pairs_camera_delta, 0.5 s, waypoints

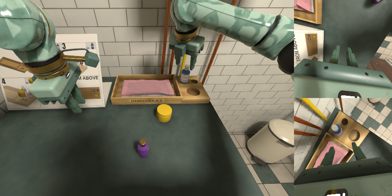R 157 -141 499, 23 50 83, 73 47 -49, 55. L -197 19 347, 2 65 76, 2 76 -65, 22. Base. Camera 406, 0 -73 -69

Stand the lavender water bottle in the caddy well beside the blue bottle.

R: position x=-63 y=+85 z=-71 rotation rx=-0.4 ry=-11.9 rz=-10.8 grip=-5 | L: position x=+0 y=+0 z=+0 | base forward=+0 left=+0 turn_left=+0.0
